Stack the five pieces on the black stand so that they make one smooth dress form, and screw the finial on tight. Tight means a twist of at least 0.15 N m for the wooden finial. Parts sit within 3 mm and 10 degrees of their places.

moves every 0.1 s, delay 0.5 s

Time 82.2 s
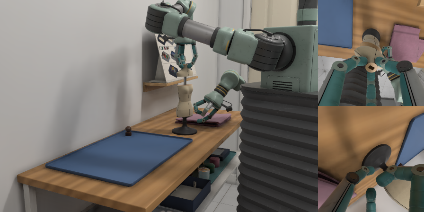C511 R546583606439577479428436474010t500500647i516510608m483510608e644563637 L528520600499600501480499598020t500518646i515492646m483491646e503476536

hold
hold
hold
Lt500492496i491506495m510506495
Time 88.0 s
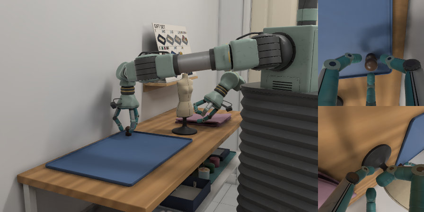C511 R546583606439577479428436474010t500500647i516510608m483510608e644563637 L467586584500600500400500508045t500530646i526485646m473485646e494517519

Lt500496500i496502500m504502500
Lt500496500m504502500
Lt500496500i496502500m504502500
Lt500496500m504503500
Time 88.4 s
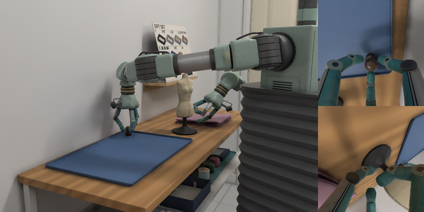C511 R546583606439577479428436474010t500500647i516510608m483510608e644563637 L467586584500600500400500508033t500524646i521488646m479487646e494517519

Lt500498499i498501499m502502499
Lt500493497i492505496m508505496
Lt500489494i486508492m514509491
Lt500488494i484509491m516509491
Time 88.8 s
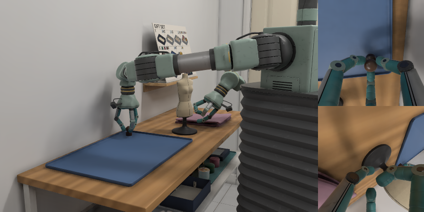C511 R546583606439577479428436474010t500500647i516510608m483510608e644563637 L467586584500600500400500508024t500519647i518490646m483489647e494517519

hold
Li485508492
hold
L501496500
L501492500
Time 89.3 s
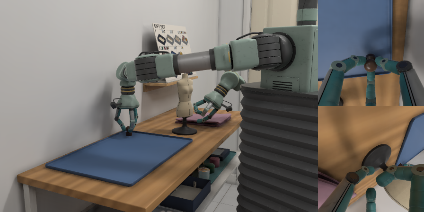C511 R546583606439577479428436474010t500500647i516510608m483510608e644563637 L467586584500600500400500508021t500518646i517491646m484490646e494517519

L501486500
L501479500
L501471500
L502466500e499487503
L502465500
L502468499
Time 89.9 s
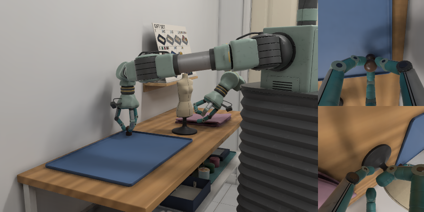C511 R546583606439577479428436474010t500500647i516510608m483510608e644563637 L466585584500600500400500508021t500518646i516491646m484490646e494516519

L502478499
L502487499
hold
hold
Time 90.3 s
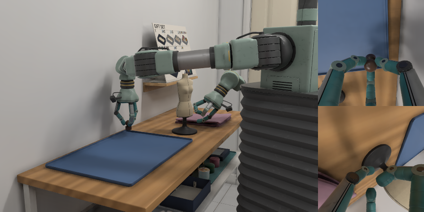C511 R546583606439577479428436474010t500500647i516510608m483510608e644563637 L466578584499600500400499508021t500518646i516491646m484490646e493513518

hold
R495503498 L507484501500492500500
R489507496 L513468502500483500500
R485512495 L523445504500474500500
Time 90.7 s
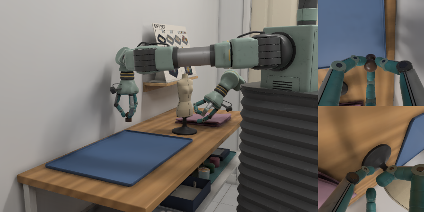C511 R546583606439577479428436474010t500500647i516510608m483510608e644563637 L467570584499600500400499508021t500518646i516491646m484490646e493509518

R487513496 L530430505500469500500
R492513497 L537420508500465500500
R497511499 L542416511499462500500
R500509500 L546416513499460500500
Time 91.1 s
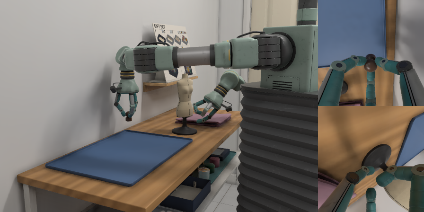C511 R545583606439577479428436474010t500500647i516510608m483510608e644563637 L467568584500600500400500505021t500518646i516491646m484490646e493509518

R501507500 L550418514499459500500
R501505500 L556424515500459500500
L563433516500459500500e515462526
Rt500498501 L573450518500460500500e516470530
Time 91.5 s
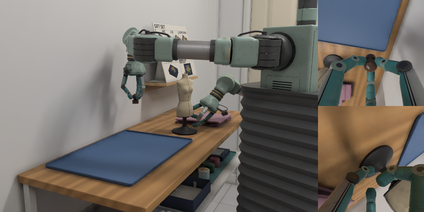C511 R541588605440577479428436474010t500500647i516510608m483510608e641565634 L476548586499600500404499471021t500518646i516491646m484490646e493500517

L580466519500462500500e517478534
Rt500496502 L581485519500465499500e515492536
L575497517500469499500e513500534
Rt500495503 L559508512500477499500e509509529
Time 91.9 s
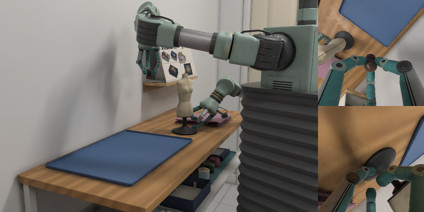C511 R541590605439577479428436474011t500502646i516510608m483510608e641567632 L492522590499600500426499433021t500518646i516491646m484490646e495486523

Rt500494503 L542513508500486499500e506512523
Rt500494503 L524511504500493499500
hold
Rt500493504 L504502500
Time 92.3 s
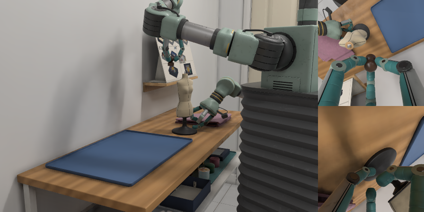C511 R541590605439577479428436474012t500503645i516510608m483510608e641567632 L516512597499600499459499409021t500518646i517491646m484490646e500478532

hold
Rt500493504
hold
Rt500492504
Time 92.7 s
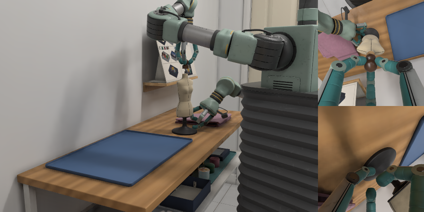C511 R541590605439577479428436474011t500502645i516510608m483510608e641567632 L529516600500600499474499403021t500518646i517491646m484490646e503481540

hold
L500499499
Rt500492504
Rt500491504
Rt500491505
hold
Rt500491505
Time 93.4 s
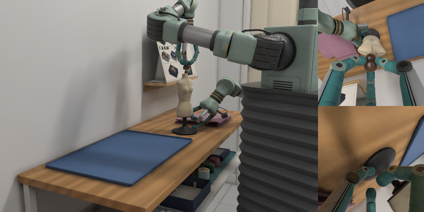C511 R541590605439576479428435474010t500501646i516510608m483510608e641567632 L530516600500600499475499403021t500518646i517491646m484490646e503482540

Li485507493m514510492
L499499499
Rt500490505 L498500500
L497502500
L498505500
L499508499
L500510499
Rt500490505 L500508499
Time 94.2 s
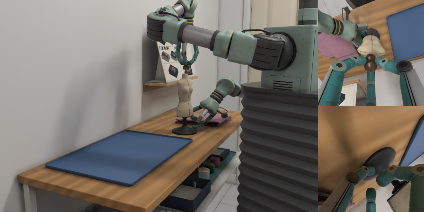C511 R541590605439576479428435474010t500501646i516510608m483510608e641567632 L529516599500600499475499403021t500518646i516491646m484491646e502482540

Rt500489505
L501502500
hold
hold
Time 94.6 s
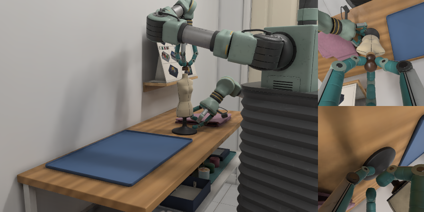C511 R541590605439576479428435474010t500501646i516510608m483510608e641567632 L529518600500600499475499403021t500518646i516491646m484491646e502483540

hold
L500501499
L500502498500502501500
L500503498500515501500
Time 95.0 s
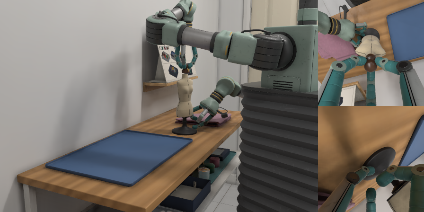C511 R540590605439576479428435474010t500501647i516510608m483510608e641567632 L528520600500600499475499403021t500518646i516490646m484491646e502485540

Rt500489505 L500503498500532500500
L500503499500551500500i485508492m515508492
L499503499500564500500
L499503499499571500500
L500503499499574500500
L500503500499575500500i487509493m516508492
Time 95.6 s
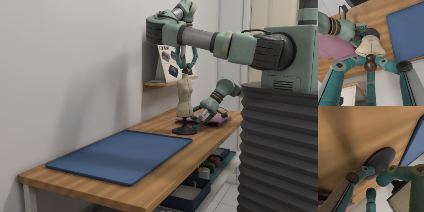C511 R540590605439576479428435474010t500500647i516510608m483510608e641567632 L529520600500600499472499404021t500517646i516490646m484491646e502484539

L500503500500576500500
L500503500500576500500
Rt500488505 L500503500500576500500
L500503500500576500500
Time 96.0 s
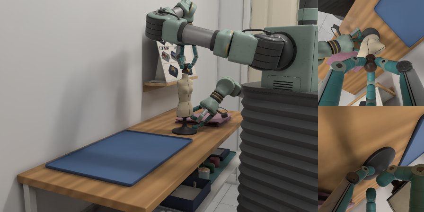C511 R540590605439576479428435474010t500500647i516510608m483510608e641567632 L528520599499600500423499437021t500517645i515490645m483491646e502481538

L500503500499576500500
L501503499500576500500
Rt500489505 L501503499500576501500
L501503499500576500500
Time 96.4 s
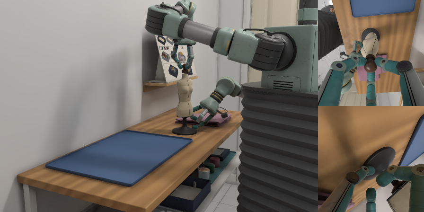C511 R540590605439576479428435474010t500500647i516510608m483510608e641567632 L528520600499600500403499523021t500517645i516490645m483491646e503475536

L501503499500576500500e502496501
L501503499499576500500i487509493m517507492
L501503499500576500500
L501503499500576500500
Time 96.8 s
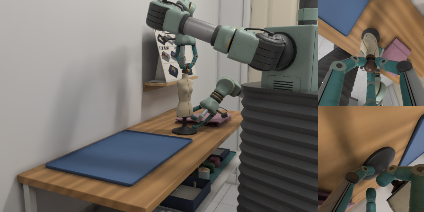C511 R540589605439576479428435474010t500500646i516510608m483510608e641567632 L528520601500600501441499581021t500517645i516490645m483491646e503473535

L501503499500576500500
L501503499500576500500
L501502499500576500500
L500502498500576500500
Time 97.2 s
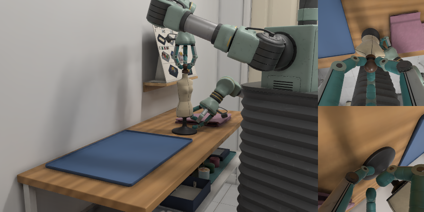C511 R540590605439576479428435474010t500500646i516510608m483510608e641567632 L528520601500600501519499598021t500518646i516490645m484491646e504470535

L500503498500576500500
L500503498500576501500
L500503499500574501500
L500503499499565501500
